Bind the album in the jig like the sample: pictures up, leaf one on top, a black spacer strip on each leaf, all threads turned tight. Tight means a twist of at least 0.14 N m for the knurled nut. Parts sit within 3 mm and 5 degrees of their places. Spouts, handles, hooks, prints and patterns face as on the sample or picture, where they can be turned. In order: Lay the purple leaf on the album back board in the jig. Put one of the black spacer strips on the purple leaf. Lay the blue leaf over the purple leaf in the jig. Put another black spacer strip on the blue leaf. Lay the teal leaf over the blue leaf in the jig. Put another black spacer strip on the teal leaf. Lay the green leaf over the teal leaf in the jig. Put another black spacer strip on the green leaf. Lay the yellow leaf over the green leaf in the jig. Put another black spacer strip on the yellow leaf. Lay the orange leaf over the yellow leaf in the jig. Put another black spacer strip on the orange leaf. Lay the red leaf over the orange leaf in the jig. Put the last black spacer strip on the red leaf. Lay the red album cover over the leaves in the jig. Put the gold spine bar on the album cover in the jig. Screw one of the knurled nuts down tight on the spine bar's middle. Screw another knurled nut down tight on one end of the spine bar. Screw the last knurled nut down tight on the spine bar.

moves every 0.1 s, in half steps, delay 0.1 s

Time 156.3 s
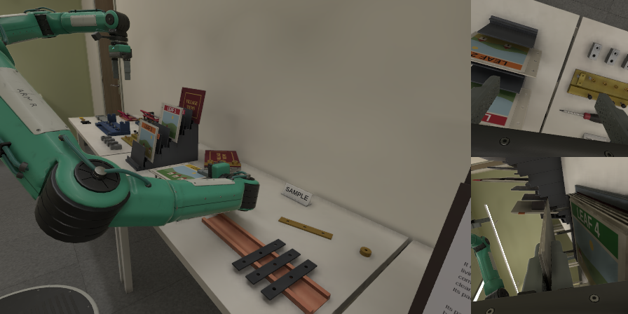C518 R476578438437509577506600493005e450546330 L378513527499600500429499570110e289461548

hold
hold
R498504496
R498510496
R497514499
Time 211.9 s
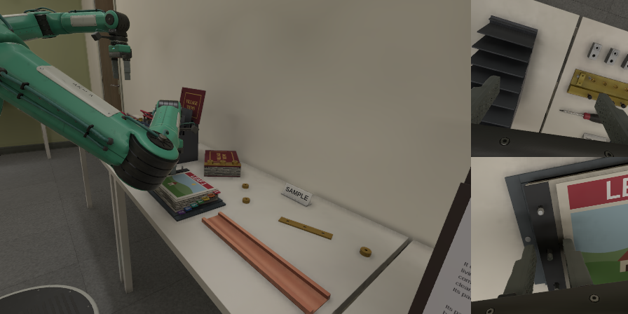C518 R446587458499600501564501423031e460543366 L378513527499600500429499570110e289461548

R505442515513492500500
R513438532526484499500
R519444546535478499500
R521454554542474500500
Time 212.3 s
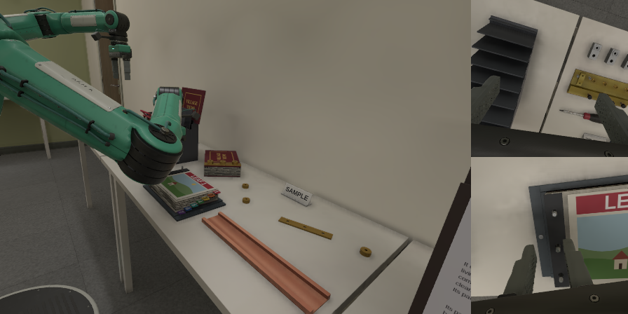C518 R449575463499599514570511430031e462540365 L378513527499600500429499570110e289461548

R524458555545474501500
R523458553544474499500
R521456554544472499500
R520456557545472501500
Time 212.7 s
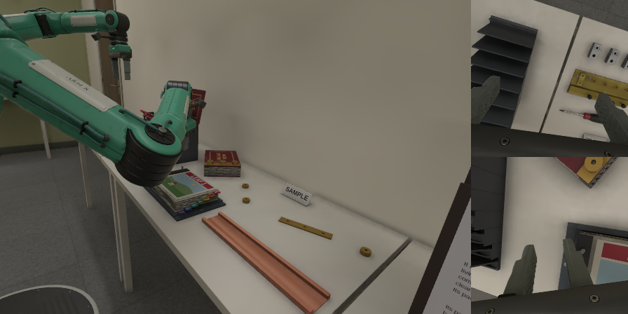C518 R454566476493589544582530452031e463539361 L378513527499600500429499570110e289461548

R522456556545474501500
R521454554544474499500
R521452554546472498500
R519450555547472500496
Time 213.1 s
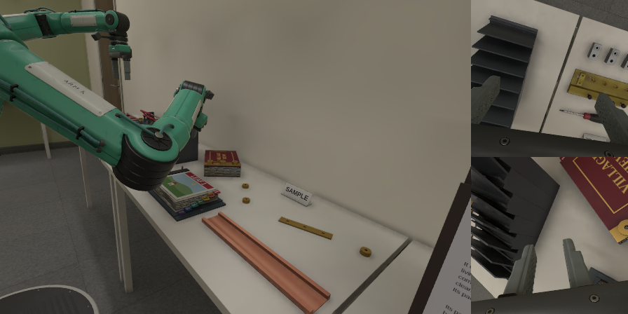C518 R459556488481570569589542482031e461540360 L378513527499600500429499570110e289461548

R519450555544474499500
R519448555544474499497
R519448555544472499500
R519448555544472499497
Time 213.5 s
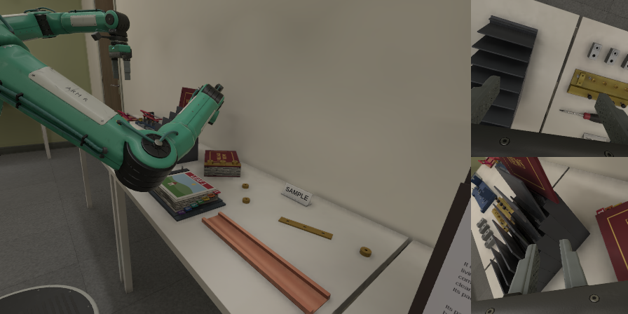C518 R463545501465544582589543515024e459544367 L378513527499600500429499570110e289461548

R520444557544472499500
R521444554544472499497
R520446552544474499500
R519448549541476498500
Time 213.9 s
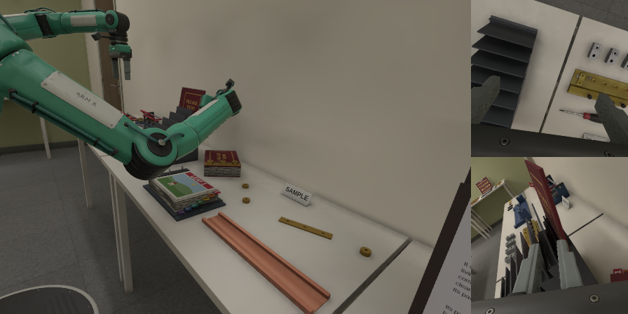C518 R469533513447516583582533546018e455547384 L378513527499600500429499570110e289461548

R513458538532480498500
R509470524522486499500
R504484509511494499500
hold
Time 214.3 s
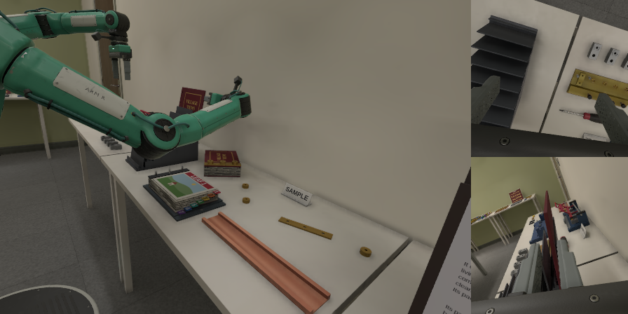C518 R472526521436499577575521562018e452541402 L378513528499600500429499570110e288461548

hold
hold
R484500514
R471500532
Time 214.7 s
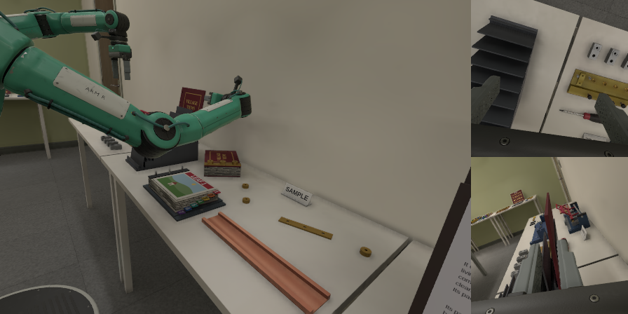C518 R472526521437499577576520562018e452540403 L378513527499600500429499570110e288461548

R458498546
R452496553
R453496555
R457498549
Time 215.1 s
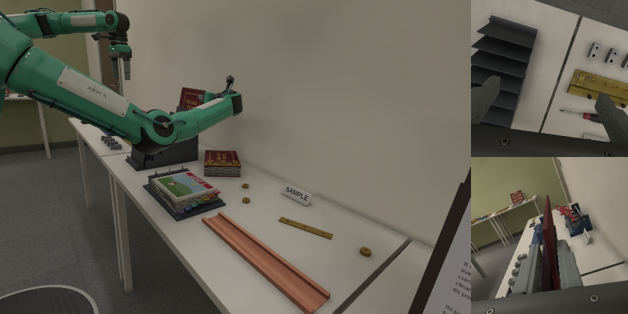C518 R463526532436499577575520562018e449540409 L378513527499600500429499570110e288461548

R469498532
R484498514
R495498503
hold
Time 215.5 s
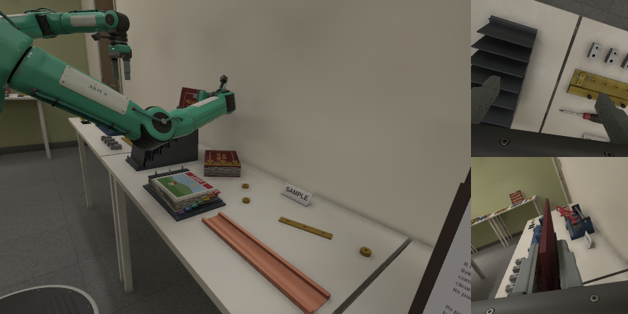C518 R457526538436499577576520562018e446539415 L378513528499600500429499570110e288461548

hold
R499496498501500502482
hold
R498498496
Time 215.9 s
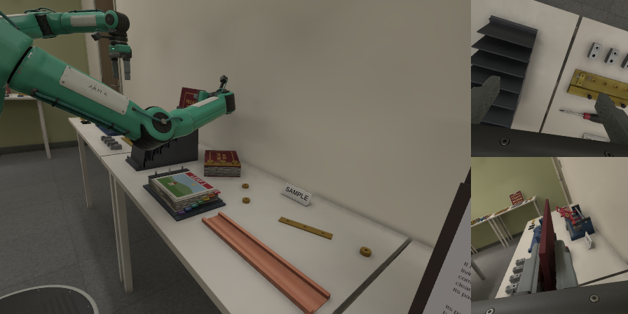C518 R457526538437499577575521562004e446539415 L378513527499600500429499570110e288461548

hold
hold
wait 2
R507490488500500500500
R517484474
